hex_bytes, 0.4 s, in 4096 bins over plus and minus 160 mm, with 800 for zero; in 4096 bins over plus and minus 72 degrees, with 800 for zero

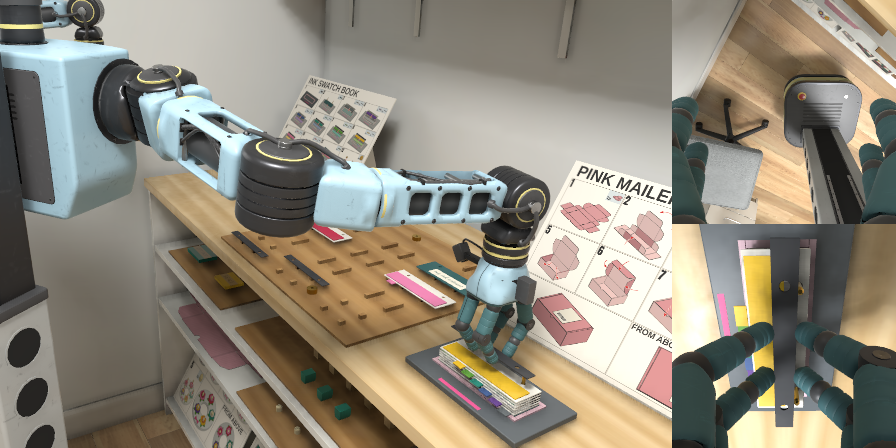R 233 470 760, -1 100 0, 85 0 53, 13, tips 19 -14 131, 19 15 131, -19 15 131, -19 -14 131. L -516 301 1377, 0 100 0, 92 0 -39, 112, tips 19 66 131, 19 -66 131, -19 -66 131, -19 66 131. Base. Camera 538, 1 36 93, 100 -4 0

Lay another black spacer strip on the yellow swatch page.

7E084F8198047FF7F2FFF800800800800800800800800800800800800800800800800800800000800800800800800800800800800800800800800800800
